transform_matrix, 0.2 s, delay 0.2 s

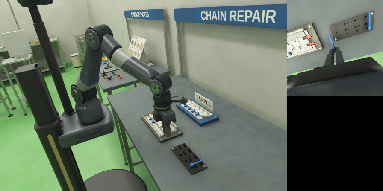R 335 -437 91, 0 -1 -100, 0 -100 1, 10. Base. Camera 58 -1118 614, 26 87 -41, 92 -35 -15
matrix: 1.000 0.000 -0.003 0.335 0.000 -1.000 -0.012 -0.437 -0.003 0.012 -1.000 0.091; gripper: 0.010
base: 0.000 0.000 0.000

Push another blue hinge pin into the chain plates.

matrix: 1.000 0.000 -0.005 0.312 0.000 -1.000 -0.005 -0.321 -0.005 0.005 -1.000 0.089; gripper: 0.000
